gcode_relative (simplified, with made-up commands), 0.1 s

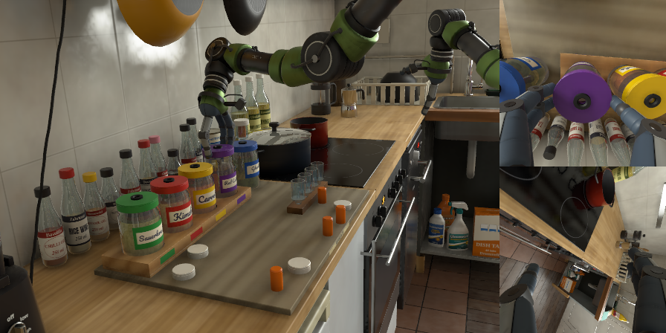R 352 -424 229, 61 -44 -65, 53 -38 76, 126, tips 0 -75 146, 12 74 147, -12 74 147. L 668 172 159, 0 0 -100, -16 99 0, 75, tips 0 46 145, 12 -46 146, -12 -45 147. Base. Camera -113 1100 460, 57 -77 -28, -81 -58 -6

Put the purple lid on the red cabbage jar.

T2 G91 G1 X0.1 Y0.3 Z-3.2 A0.0 B0.0 C0.0 S59.5
